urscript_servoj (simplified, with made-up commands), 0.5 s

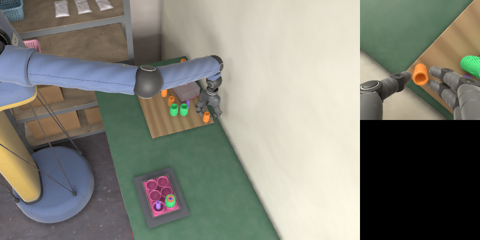R joints 87 29 -115 57 -66 12 -5, 961 -358 932, 0 0 -100, -59 80 0, 35, tips 0 -29 177, 15 28 178, -15 29 178. Torso joints 894. Camera 335 -1280 2363, 26 53 -81, 92 -38 5
servoj([1.5198, 0.5065, -2.0099, 0.9991, -1.1496, 0.2007, -0.0887])
rq_move(196)
set_thumb([0.000, -0.029, 0.177])
set_index([0.015, 0.028, 0.178])
set_middle([-0.015, 0.029, 0.178])
set_torso([0.894])

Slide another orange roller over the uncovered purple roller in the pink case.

rq_move(221)
set_thumb([0.000, -0.023, 0.177])
set_index([0.015, 0.022, 0.178])
set_middle([-0.015, 0.021, 0.178])
